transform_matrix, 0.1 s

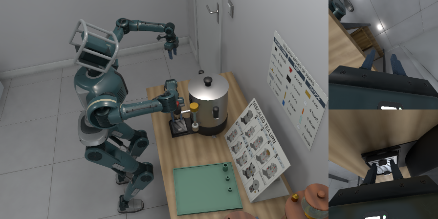R 414 -81 40, 0 -50 -86, 100 -1 0, 37. L 489 417 131, 1 0 -100, 65 76 1, 44. Base. Camera 287 -1345 1432, 3 70 -71, 98 -16 -11
right matrix: 0.008 1.000 0.000 0.414 0.864 -0.007 -0.504 -0.081 -0.504 0.004 -0.864 0.040; gripper: 0.037
left matrix: -0.758 0.653 0.009 0.489 0.653 0.758 0.003 0.417 -0.005 0.009 -1.000 0.131; gripper: 0.044
base: 0.000 0.000 0.000

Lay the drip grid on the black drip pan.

right matrix: 0.009 1.000 0.000 0.414 0.863 -0.007 -0.505 -0.081 -0.505 0.004 -0.863 0.047
